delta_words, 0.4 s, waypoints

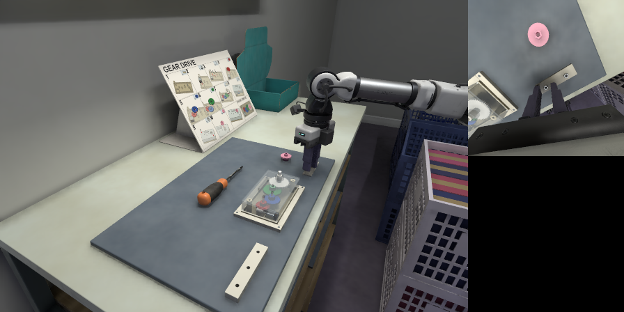R 208 379 666, -1 100 0, 76 0 65, 20. Camera 418, 0 47 88, 100 0 0

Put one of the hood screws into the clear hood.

R down 7 tipaway 0
